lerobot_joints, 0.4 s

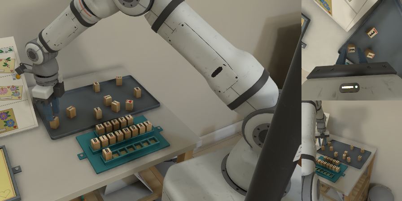R joints -38 50 81 0 49 -14, 556 393 60, 0 0 -100, 79 -61 0, 34. Torso joints 482. Base. Camera -284 480 670, 73 -38 -57, -43 -90 5
{"j1.pos": -38.4, "j2.pos": 50.2, "j3.pos": 81.1, "j4.pos": 0.0, "j5.pos": 49.0, "j6.pos": -14.2, "grip.pos": 31, "t1.pos": 482.3, "forward.pos": 0.0, "left.pos": 0.0, "turn_left.pos": 0.0}

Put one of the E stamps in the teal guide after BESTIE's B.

{"j1.pos": -38.4, "j2.pos": 52.1, "j3.pos": 81.3, "j4.pos": 0.0, "j5.pos": 46.8, "j6.pos": -14.7, "grip.pos": 31, "t1.pos": 482.4, "forward.pos": -0.1, "left.pos": 0.0, "turn_left.pos": 0.0}
